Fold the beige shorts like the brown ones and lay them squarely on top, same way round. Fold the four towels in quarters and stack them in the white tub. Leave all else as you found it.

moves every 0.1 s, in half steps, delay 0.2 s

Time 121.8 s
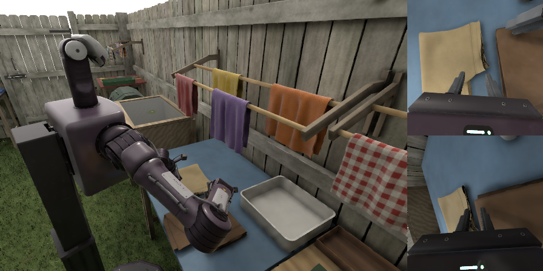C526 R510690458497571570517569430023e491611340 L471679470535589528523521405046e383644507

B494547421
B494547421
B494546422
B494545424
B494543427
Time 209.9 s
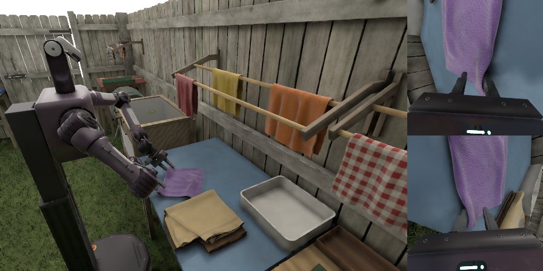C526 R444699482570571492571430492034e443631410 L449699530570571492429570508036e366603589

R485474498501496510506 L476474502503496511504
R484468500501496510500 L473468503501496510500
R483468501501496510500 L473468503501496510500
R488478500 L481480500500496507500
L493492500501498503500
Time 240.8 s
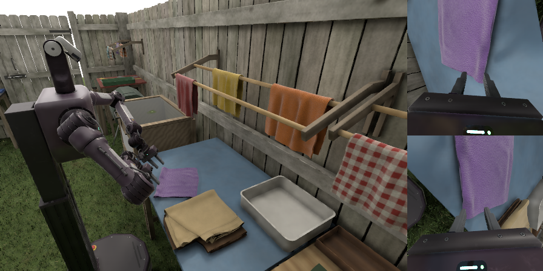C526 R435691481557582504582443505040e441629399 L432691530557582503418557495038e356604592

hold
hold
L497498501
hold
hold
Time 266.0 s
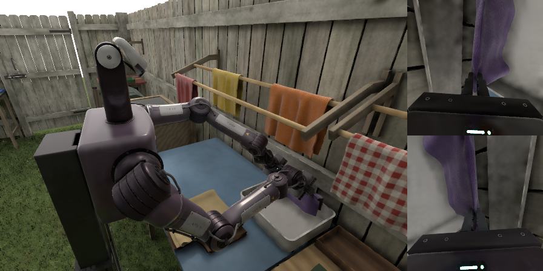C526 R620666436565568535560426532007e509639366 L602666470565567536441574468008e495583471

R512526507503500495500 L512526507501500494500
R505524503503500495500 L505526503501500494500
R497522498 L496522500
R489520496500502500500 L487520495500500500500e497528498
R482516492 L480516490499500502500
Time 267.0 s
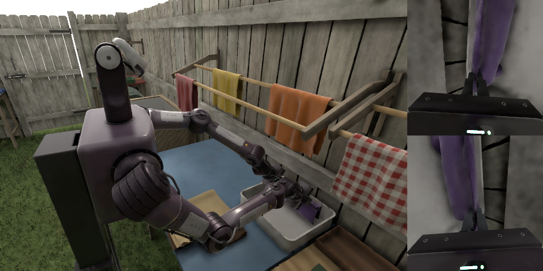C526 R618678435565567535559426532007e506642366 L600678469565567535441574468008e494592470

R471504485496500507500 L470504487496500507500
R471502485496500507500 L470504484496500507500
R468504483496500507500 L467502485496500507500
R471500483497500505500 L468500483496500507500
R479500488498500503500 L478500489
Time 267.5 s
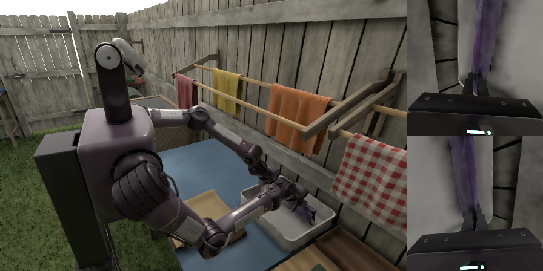C526 R611679432560573533564431535007e502645363 L593679465561572533436569465008e493590475

R491498495
R497500498499500502500 L497498501
hold
hold
hold
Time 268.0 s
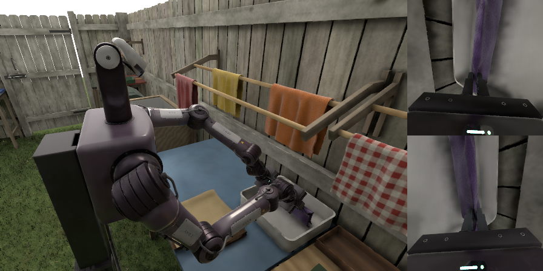C526 R608680430559574532565433536007e500646361 L590680463559574532435567465008e492590475

L497496501499500502500
L497498501
hold
L496498500500500500497
hold
L497498501
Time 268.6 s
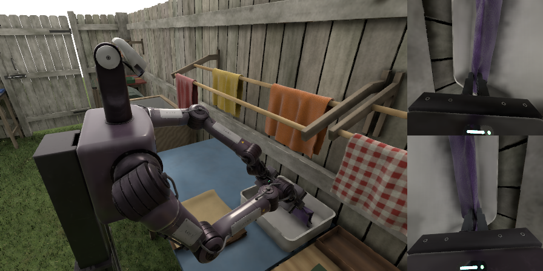C526 R608680430559574532565433536007e500646361 L590680463559574532435567464008e492590476

hold
hold
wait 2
R487506495496502507500 L485508494496500507500
R477516488492502514500 L475516487493500512500
R471520485491500515500 L471520485494500515500
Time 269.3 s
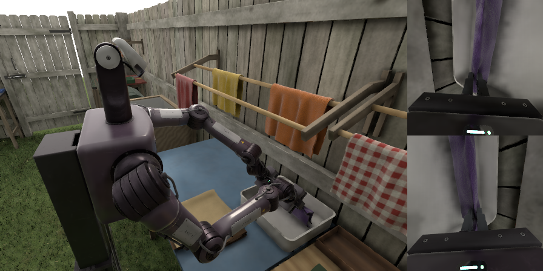C526 R607680430558576531566435536007e500646361 L590680463558576531434565464008e492590476

R471522485491500515500 L470522487493500517500
R475522487494500515500 L473522486491500515500
R477522488494500515500 L475522487491500515500
R476522486491500515500 L477522488491500515500
R478522487491500515500 L476524490491500515500
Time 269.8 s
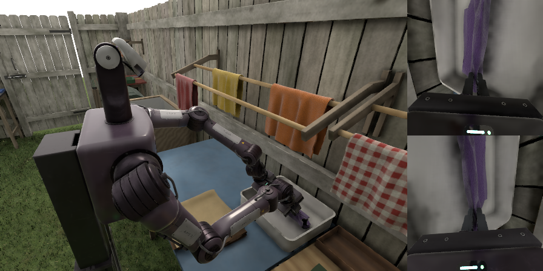C526 R601687426546585525575447540007e500647362 L583687459546585525425552460008e492592475

R478524489491500515500 L476524490494500515500
R478526489491500515500 L478524489494500515500
R478524489491500515500 L478524489491500515500
R480522490494500515500 L480522490491498515500
R483518493495500513500 L483518493493500512500
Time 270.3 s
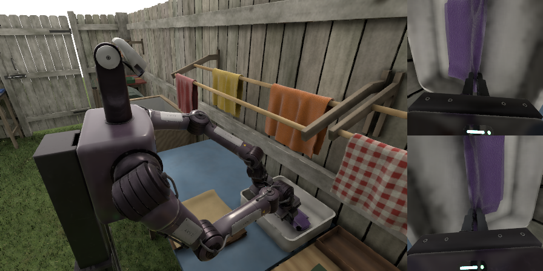C526 R595694423534593518581462544007e501646363 L578694456534592518419538456007e493596472

R486514492493500512500 L483514493494500510500
R488512493494500510500 L484512495494500510500
R489510496495500509500 L489510496496500511500
R492506498496500507500 L490506497498500508497
R495500497
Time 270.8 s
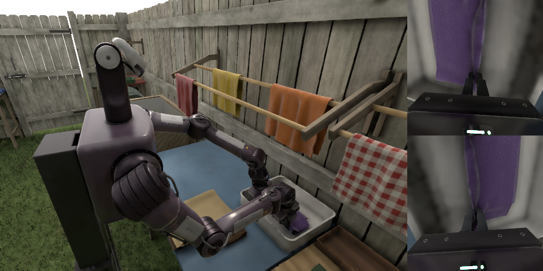C526 R592699421524596513585473546007e503644365 L575699455524596513415527454007e494599466

R497498498
hold
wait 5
L493498500
hold
hold
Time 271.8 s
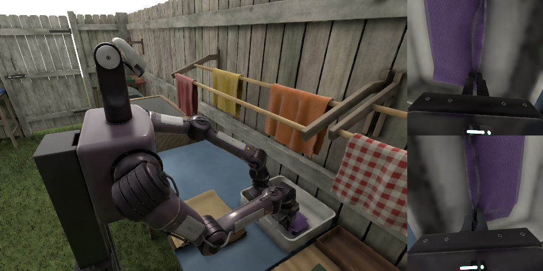C526 R592699421522597512585474546007e503644365 L574699454523597512415526454007e494599466

hold
R497496498500500500508 L494496499500500500508
R495496497500500500523 L494494499500500500523
R493496496 L491494499
R493494496 L489494498e501494498
R490494497 L488494497e499492502
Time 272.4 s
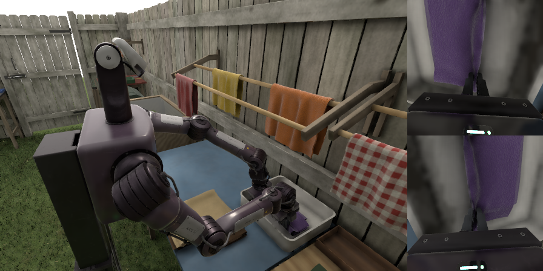C526 R592699421523597512585474546007e502644365 L574698454523597513415526454007e494599467

R485494494499500502524 L487494495500500500503
R482496492 L482494492499500502500
R480494490499500502525 L478494489
R480492490 L477492491
R478490489 L477490491
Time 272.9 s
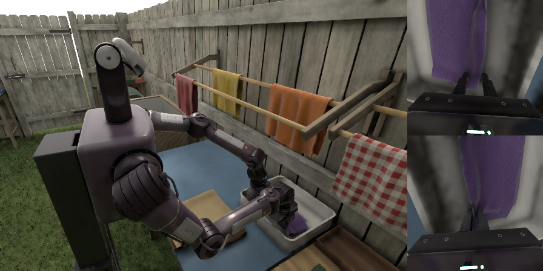C526 R589698419522597512585475546025e500646363 L571697453522597512415525454031e493597471

R480482490 L480482490
R480474490501500498500 L480474490501500498503
R481464489503500495500 L478464489502500497500
R479458488503500495504 L478458489503500495505
R481454489503500490500 L482452492503500490500
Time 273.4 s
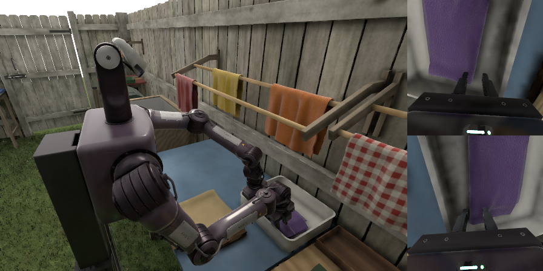C526 R584693417523597512585474546032e495649360 L565693450523597513415526454031e491593477

R485454491506500485506 L481454493505500487500
R485452491509500485500 L482452494509500485500e493470519
R485448491509500485500 L482450494509500485504
R487446487507500483500 L481446496509500485500
R487448487506500485500 L481448496509498485500
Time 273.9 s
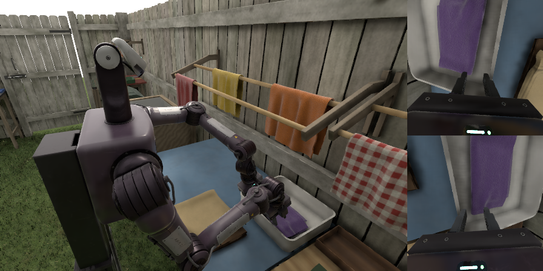C526 R579680414533592518581462544038e488653354 L561680448534592518419538456040e489585484

R491468492505500491500 L489466496
R497490498502500497503 L496490500501500498500
R500500500500500500500
R500500500 L499500502
hold
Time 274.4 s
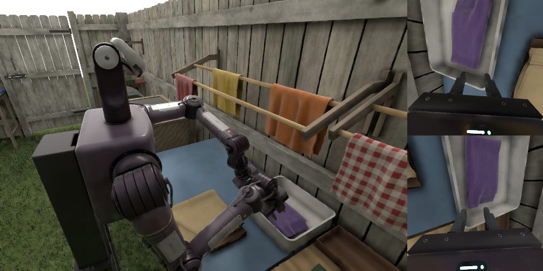C526 R577672412542588522577453542038e485654350 L558672447541588522423547458040e488582486

hold
hold
hold
hold
hold
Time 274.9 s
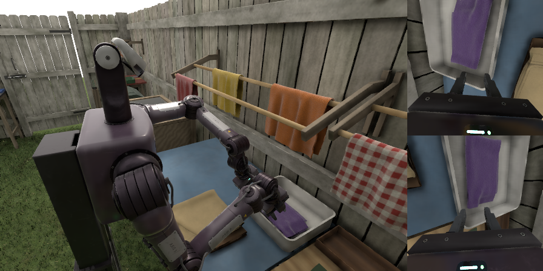C526 R577672412541588522578453542041e485654350 L558672447541588522422547458040e488582486

hold
L498500499
L499500497
hold
L498498499
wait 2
R511500504502500501494 L520498505502506497495
R525500508502500504500 L542500508501510494492
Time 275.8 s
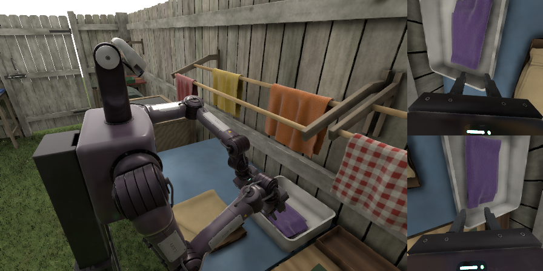C526 R578672412541588522578453542041e485654350 L559672447541588522422547458040e488582486

R533500510502500504492 L550502509501512494500
R533502510502500504500 L550502509501514494500
R532502509503500502500 L547500507501514494500e508498491
R530500508503500502492 L546498509501512494492
R528498507502500504500 L547496507502512492500
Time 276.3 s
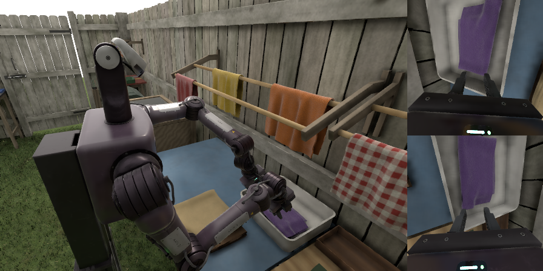C526 R586673415538589524579455541033e490652358 L571673449547586519421551466032e489582484

R529500510502500504493 L549500508502512492493
R532500509503500502500 L549500508501514494500
R532500509503500502495 L547500507501514494496
R532500509502500504500 L546500509501512494500
R530500508502500504496 L546500509501512494496
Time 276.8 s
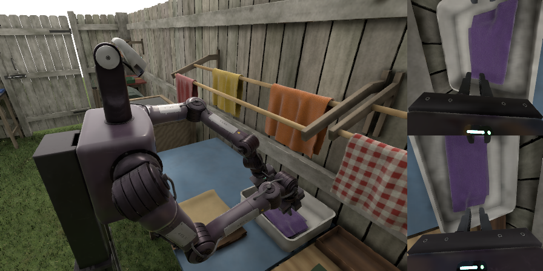C526 R595673417535590527581456540013e497647364 L585673452554583515420556477014e491584480

R530500508502500504500 L547498507501512494500
R530500508e531474523 L547498507501512494500
R532500509503500502500e532472521 L547500507501512494500
R530500508503500502497e535470516 L546500509502514492496
R530500508502500504500 L546500509501514491500
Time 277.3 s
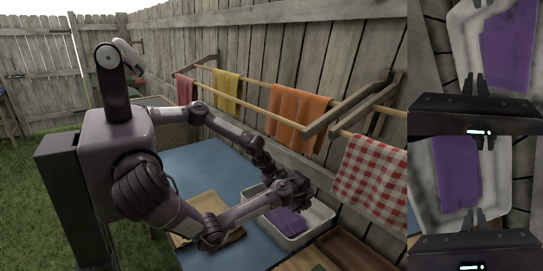C526 R604674420532590529582458539008e505641369 L598673454560580509421560487009e493587474

R527500509502500504500 L543500507501512494500
R516498505 L525498505
L504496500
hold
hold
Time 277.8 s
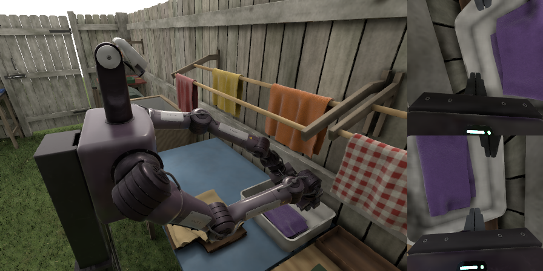C526 R611675422529591530583460538000e510636371 L610674456564577504423564495001e495592466

hold
hold
L495498501
L493498500
hold
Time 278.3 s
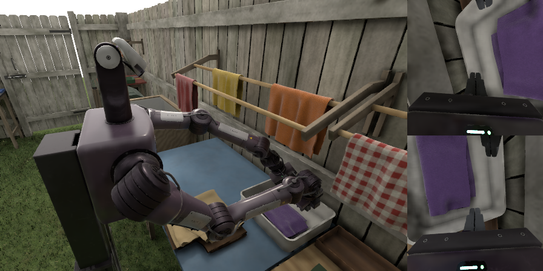C526 R611674422530591530583460538000e510636371 L609674456564577504423564495001e495592467

hold
L495496501
hold
R497502501 L495502501
R497512501e508510502 L496514500e503518490
R498528499e508528502 L496528500e502536492
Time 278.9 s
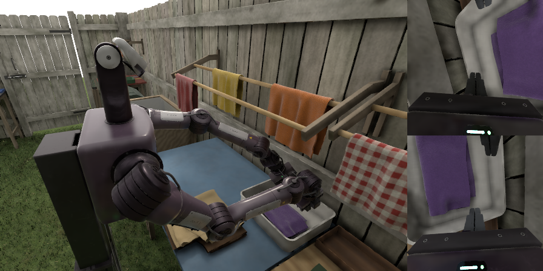C526 R611675422530591530583460538000e510636371 L609674456564577504423564495001e495592467

R498542499e506538501 L496542500e501550491
R497550501e505538499 L496552500e500558488
R496552500e505538499 L495552497e501558487
R497544498e506536501 L496544500e502552489
R497540498e506536501 L495540501e501550491
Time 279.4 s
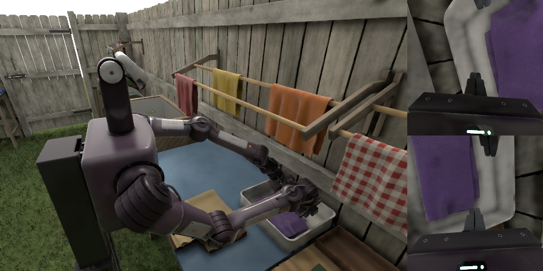C526 R611687422530591530583460539000e510647371 L609687456564577504423564495001e495603466

R497538501e506536501 L495538501e501548491
R497536501e508536502 L495536501e501546494
R497528501e508536502 L496528500e501540498
R497514501
L496500500
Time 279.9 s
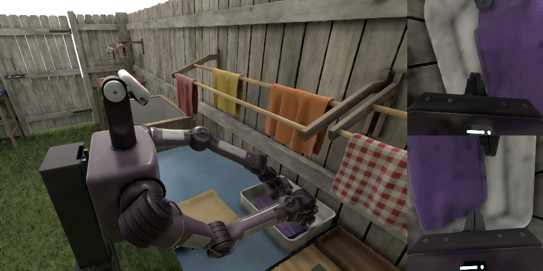C526 R611698422530591530583460538000e510659371 L609697456564577504423564495001e495614467

hold
hold
hold
R496510495 L494512499498500499500
R495518492500498500500 L492520498
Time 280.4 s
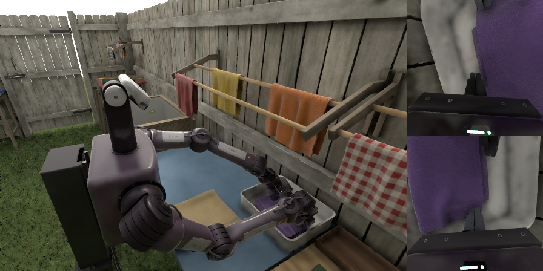C526 R611698422530591530583460538000e510659371 L609697456564577504423564495001e495615467

R496518495 L494518499
R497510498 L496508500
R497506498 L494506499
R498504499
hold
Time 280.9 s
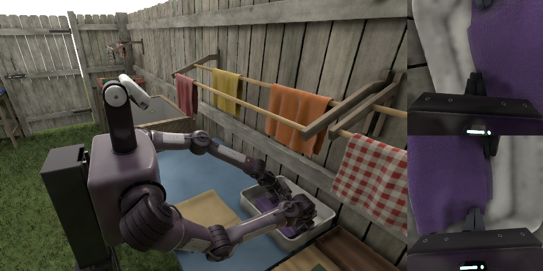C526 R611702421529590531583460539000e510660371 L608702455564576504424564495001e495617466

L497500501
hold
hold
L495502501
hold
L497504501
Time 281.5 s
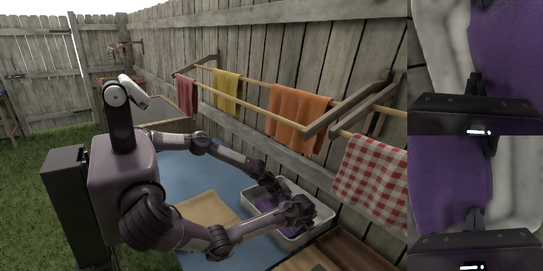C526 R611702421529590531583460539000e510660371 L608702455564576504424564495000e495618466

hold
hold
L495504501500502500500
R500502500
R502502504
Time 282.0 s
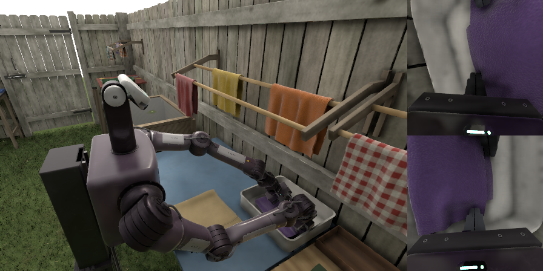C526 R611702421529590531583460539000e510660371 L609702455565576504424565495000e495618466

R504502505
R504502505
R504504505
R506502506
R508502507
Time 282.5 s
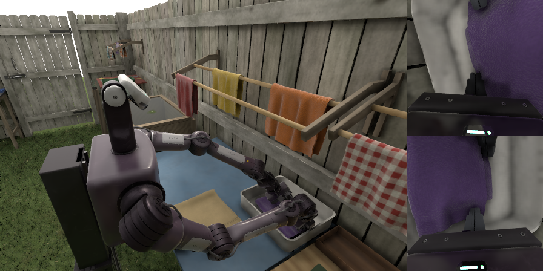C526 R612702422529590531583460539000e512659371 L608702455565576503424565496000e495618466

R509502508
R511502509
R511502509
R511502509
R511502509
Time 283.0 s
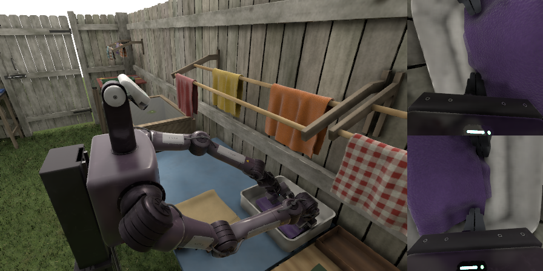C526 R615702424529591531583460539000e515655372 L608702455565576503424565495000e495618466

hold
hold
hold
R497488501 L493488500
R496474500 L490472501
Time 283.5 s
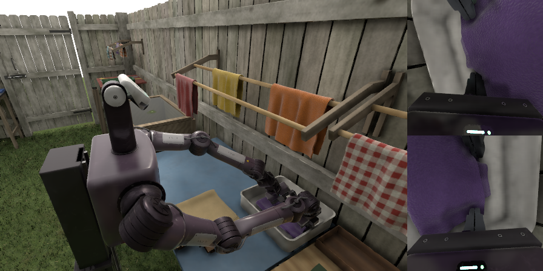C526 R617702425529590531583460539000e517653373 L608702455565576503424565495000e495618466

R494464499 L487462499
R492460498501500498508 L482458499500498500508
R487456495497500493500 L475456499499492502500
R479456492494502490513 L468456499499488502513
R471458490494502487500 L459456499501486503500
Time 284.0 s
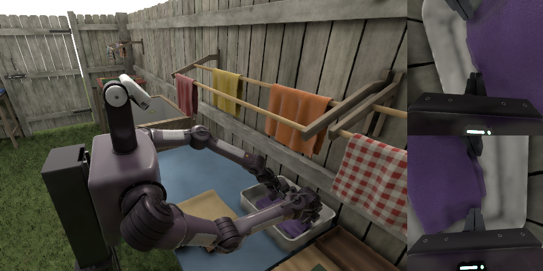C526 R616693425531590530582459540002e515655372 L605693455564577505424564493001e494610473

R463456487495500485507 L451456501501484503511
R457456486495500485500 L444456500500484504500e486464524
R457460486494500487504 L444458497498486503504e489466522
R457462486496500491500 L445462495499486502500
R460464485501500494504 L445466498501486503504
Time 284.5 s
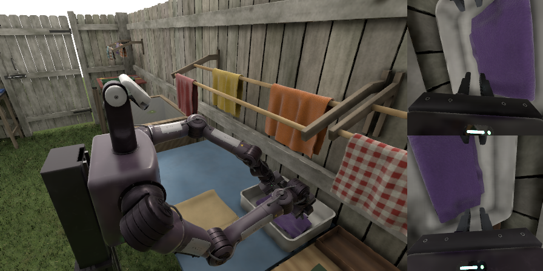C526 R607682422542587526577451541024e507664366 L594682455561578512424562484024e489600482

R458468484503500495500 L445468498500486504500
R456468483502500497504 L445468495498486503504
R456468483502500497500 L443466494499486502500
R456468481503500495504 L439468494501486503504e491478507
R454470480503500495500 L437472493501486503500e492480505
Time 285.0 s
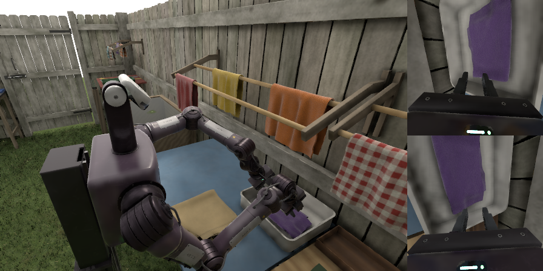C526 R596673418547584526574446540032e500670362 L579673454558579519425561473032e485594488

R452472479502500497504 L437474493499486502504e491484507
R450474478502500497500 L435474492499486502500e491476504
R454476480502500497500 L439476494499486502500e494464494
R470486487502500497500 L461486495e498474492
L485496498
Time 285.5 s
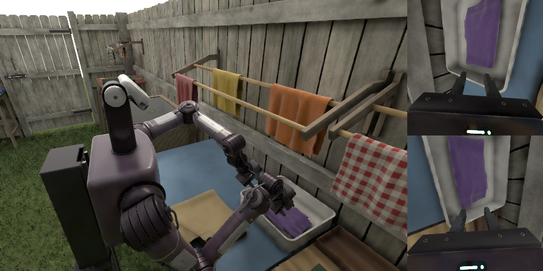C526 R583666412551581528571442539040e493674357 L562666452554580526429560463040e482586490

hold
R502500501
hold
hold
L498498496
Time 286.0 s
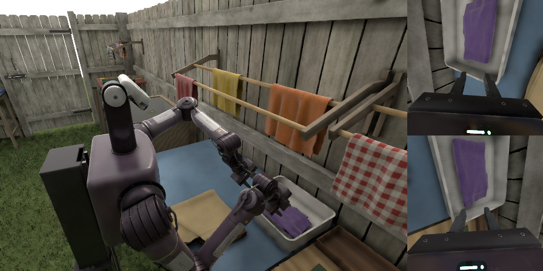C526 R581665411551581529571441539040e492675356 L559665452552581527429559461040e482585489

R497498498 L499498495
hold
hold
hold
R483482490500500496500 L483482493503500495500e499478490
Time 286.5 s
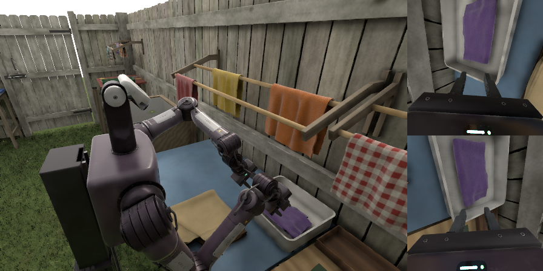C526 R581665411551581529571441539040e492675356 L559665451552581527429559461040e482585489

R469468482503500490500 L468468483505500491503e493456484
R462460478507500488500 L461462479506500490500e492448479
R462462478506500490503e483508478 L460462481506500490500e491448476
R466462480506500490500 L462462482506500490500e489448472
R467464481506500490500 L464464483506498490500e489448468
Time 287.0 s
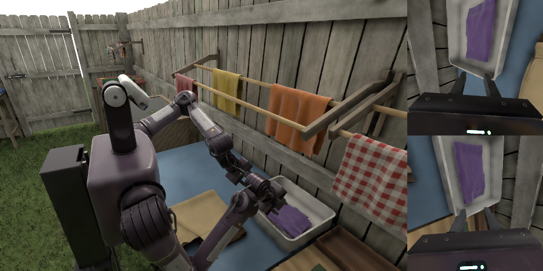C526 R574657406557576532566434536040e488677352 L552657448558575530434566464043e480574485

R466464480506500490500 L464464483506498490500e486448464
R464464479506500490505 L462464482506500490500e483448462
R464464479504500489500 L462464482506500490500e481448458
R464462479504502489500 L464462483506500490503e478448454
R466462480506500490500 L464462483506500490500e475450452
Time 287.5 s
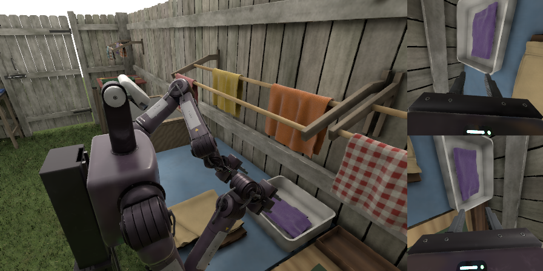C526 R565647401565567536559426533045e482679346 L542648443565567535441574468043e476559474

R466466482505500491500 L465466484506500490500e475456452
R478478489503500495500 L476480490e483474469
hold
hold
L501500503
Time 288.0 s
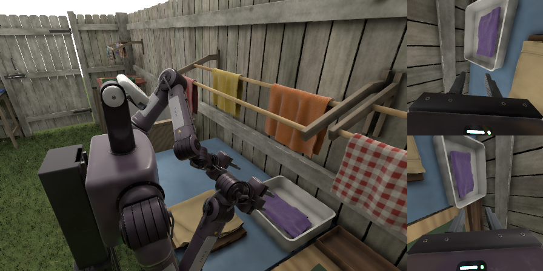C526 R558640397569562538554421529045e479680343 L535641439570561537446579471043e470549465

hold
hold
hold
hold
hold
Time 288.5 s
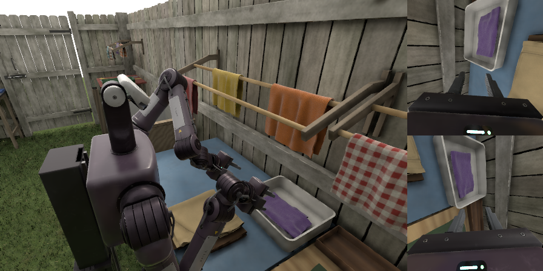C526 R559641397569562538554421530045e479680343 L535641440569562537446579471046e470549465

hold
hold
L497498501
R497500501
L499500502
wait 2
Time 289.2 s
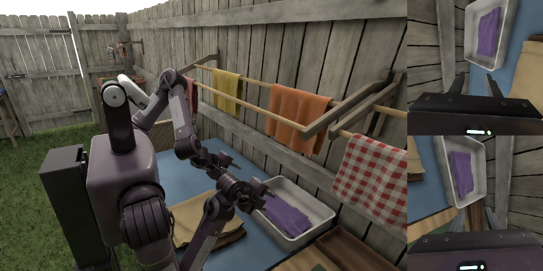C526 R559641397569562538554421530045e479680343 L535641440569562537446579471046e470550465

hold
R497496501 L496496500
R497488501e502490497 L496490500e500492500
R497480501e501480498 L497480501e502482501
R497470501e498470499 L497470501e502472501
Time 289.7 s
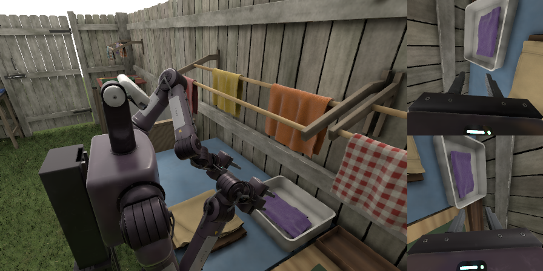C526 R559640397569562538554421530045e479679343 L535640440569562537446579471046e470549465

R497462501e499464502 L497462501e502464501
R497454501e502458504 L497454501e499458502
R497446501e509456508 L497446501e497456505
R497446501e509456508 L498446499e497456505
R497454501e502458504 L497452501e501458503
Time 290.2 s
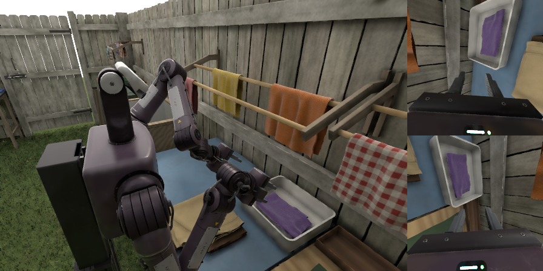C526 R559629397569562538554421530045e480668343 L536629440569562537446579471046e470538466

R497458501e500458500 L497458501e502460501
R497458501e500458500 L497458501e503460499
R497456501e499458502 L497458498e503460499
R497454501e499458502 L497456498e502460501
R497454501e502458501 L497456501e502460501
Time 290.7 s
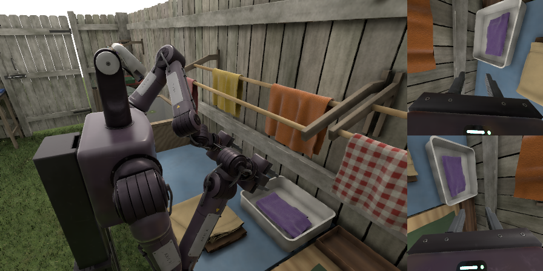C526 R559617397569562538554421530045e481656343 L536617440569562537446579471046e469526466

R497454501e502458501 L497454501e501458503
R497456501e499458502 L497454501e501458503
R498456499e499458502 L497456501e502458501
R498456499e500458500 L497458501e502460501
R497456501e500458500 L497458501e502460501
